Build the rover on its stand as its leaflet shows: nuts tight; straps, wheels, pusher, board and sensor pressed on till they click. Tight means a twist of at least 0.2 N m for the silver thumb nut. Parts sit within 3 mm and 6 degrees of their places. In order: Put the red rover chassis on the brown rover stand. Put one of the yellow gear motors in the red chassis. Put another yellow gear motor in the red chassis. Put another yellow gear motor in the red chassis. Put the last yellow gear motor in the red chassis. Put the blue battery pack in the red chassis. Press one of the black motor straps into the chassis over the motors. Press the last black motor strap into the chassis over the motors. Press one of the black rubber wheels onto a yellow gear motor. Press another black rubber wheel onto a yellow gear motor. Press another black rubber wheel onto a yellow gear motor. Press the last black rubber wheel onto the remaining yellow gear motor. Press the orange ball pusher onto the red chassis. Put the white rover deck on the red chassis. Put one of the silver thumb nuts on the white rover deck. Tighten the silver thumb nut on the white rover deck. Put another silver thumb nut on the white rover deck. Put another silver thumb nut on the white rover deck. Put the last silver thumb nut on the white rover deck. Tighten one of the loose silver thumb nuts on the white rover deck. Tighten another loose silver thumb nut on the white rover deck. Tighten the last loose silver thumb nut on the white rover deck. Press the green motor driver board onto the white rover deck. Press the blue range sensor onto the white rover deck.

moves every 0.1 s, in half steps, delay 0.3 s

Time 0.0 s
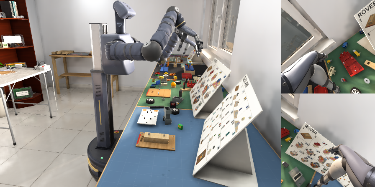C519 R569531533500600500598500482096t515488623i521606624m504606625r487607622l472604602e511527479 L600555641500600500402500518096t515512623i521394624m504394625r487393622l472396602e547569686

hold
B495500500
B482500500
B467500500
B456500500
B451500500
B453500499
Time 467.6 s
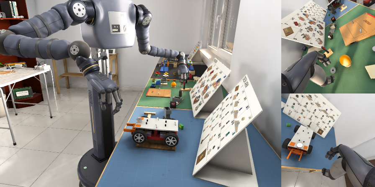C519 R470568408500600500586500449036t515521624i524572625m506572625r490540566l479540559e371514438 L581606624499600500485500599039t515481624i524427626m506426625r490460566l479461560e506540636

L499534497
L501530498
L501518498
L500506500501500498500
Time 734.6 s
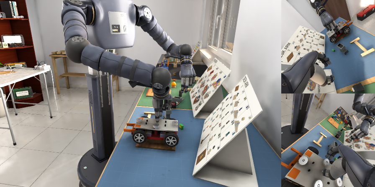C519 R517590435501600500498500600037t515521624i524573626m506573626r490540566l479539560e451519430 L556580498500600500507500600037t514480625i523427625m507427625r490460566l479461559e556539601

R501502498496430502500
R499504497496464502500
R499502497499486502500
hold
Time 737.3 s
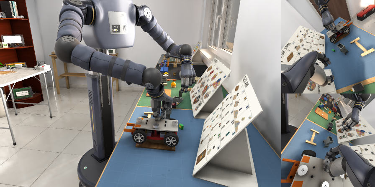C519 R516590435499600500564501577015t515534623i524566625m505563625r490540560l479540554e429519424 L556580498500600500507500600037t514480625i523427625m507427625r490460566l479461559e556539601

R500500504501570498500t503515495i498491497r500501498l500501498e460510504
R499502506501572498500t503515495i498492498e460544523
R500502504498576499500t503516495m500494498r499501499e468560532
R500500504497578501500t503517494i498492498m499493498r499502499
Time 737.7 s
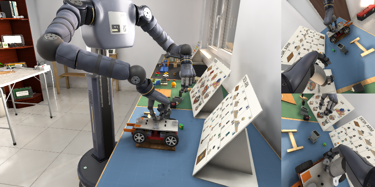C519 R516590435499600500594501534016t515533623i524565625m506563625r490541557l478541552e420517422 L556580498500600500507500600037t514480625i523427625m507427625r490460566l479461559e556539601

R502500504497588501500
R505502503498600499500
R503500502498606499500
R503500502497608501500
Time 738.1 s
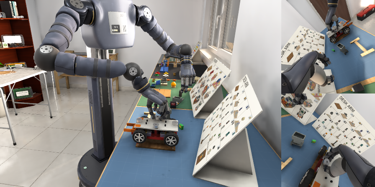C519 R515590436499600500597501477016t515533623i523566625m506563625r490543556l478542551e414527428 L556580498500600500507500600037t514480625i523427625m507427625r490460566l479461559e556540601

R506502501499608502500e578556560
R506500501499606502500
R504500500499606502500
R504500500499602502500
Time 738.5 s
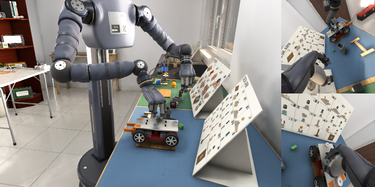C519 R516590436500600501552500414016t514532623i523565625m505562625r490543556l478542551e421542439 L556580498500600500507500600037t514480625i523427625m507427625r490460566l479461559e556539601

R504500500498566503500t505519494m501495498
R503500499498526503500e529498511
hold
hold
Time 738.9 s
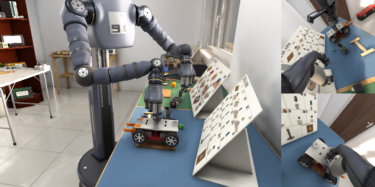C519 R516590436501600501480501402016t514532623i523565625m505562625r490543556l478542551e439550453 L556580499500600500507500600037t514480625i523427625m507427625r490460566l479461559e556539601

Rt505517494m500494497
hold
hold
R504500498500498500500t503509498i500496499m500497499
R504500498500496500500t499500500i500500501m500500501
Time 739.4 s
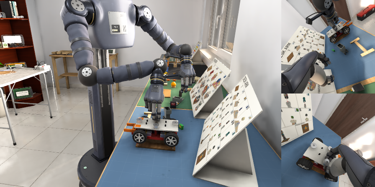C519 R516590436500600500475500403016t514532624i523565625m506562625r490543556l478542551e442550454 L556580498500600500507500600037t514480625i523427625m507427625r490460566l479461559e556539601

R503498499500490500500t500499500i500502500m500502500
R503496499500478500500t500498500i500503500m500503500
R501498498501444503500t501497500i500504500m500504500
R498500499501412503500t501492500i500507500m500508500r500499502l500499501
R496500500500398500500t501492500i500504500r501496503l501497503e414466438
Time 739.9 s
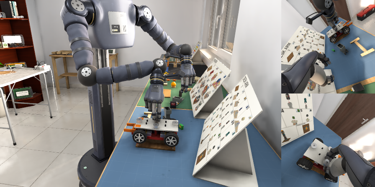C519 R516590436501600500478500403020t513530624i523566626m506564626r490543556l478542551e442550453 L556580498500600500507500600037t514480625i523427625m507427625r490460566l479461559e556539601

R494500501501396498500r500499505l500499504
R497500501500396500500r500499504l500499503
R500500500502396501500r500501505l500501504e436440444
R498498499503396499500i500501500r500499505l501499504
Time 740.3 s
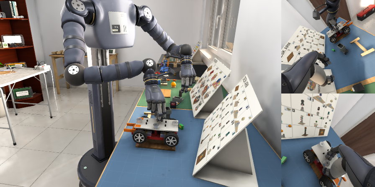C519 R516590436500600500543500410035t514522624i523572625m506572625r490540558l478540553e424543441 L556580498500600500507500600037t514480625i523427625m507427625r490460566l479461559e556539601

R498500499503400499500l501499504
R498500499501412498500r500500502e494428452
R499498497501424498500r500500501
R499498494501430498500
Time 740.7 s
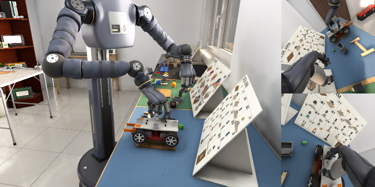C519 R516590436499600500590501457037t514521624i523572625m506573625r490541564l478540557e415534432 L556580498500600500507500600037t514480625i523427625m507427625r490460566l479461559e556539601

R500500496500430500500
R500500496500430500500
R501500498502428501500
R503498499503420499500
